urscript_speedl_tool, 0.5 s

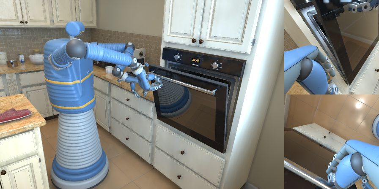R 156 467 1508, 81 16 57, -11 99 -12, 0, tips 26 69 194, 38 88 201, 7 83 199, -22 85 194. L 21 666 1749, 35 94 2, -92 35 -15, 30, tips 27 -46 198, 37 -103 200, 7 -102 199, -22 -104 194. Camera 1625, 1 35 93, 100 -4 0

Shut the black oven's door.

speedl(in_tool([-0.016, -0.077, 0.168, -0.02, -0.11, 0.00]), a=5) # right
rq_move(255) # right
set_thumb([0.000, 0.000, 0.000]) # right
set_index([0.000, 0.000, 0.000]) # right
set_middle([0.000, 0.000, 0.000]) # right
set_ring([0.000, 0.000, 0.000]) # right
speedl(in_tool([0.000, 0.000, 0.000, 0.00, 0.00, 0.00]), a=5) # left
rq_move(204) # left
set_thumb([0.000, 0.000, 0.000]) # left
set_index([0.000, 0.000, 0.000]) # left
set_middle([0.000, 0.000, 0.000]) # left
set_ring([0.000, 0.000, 0.000]) # left
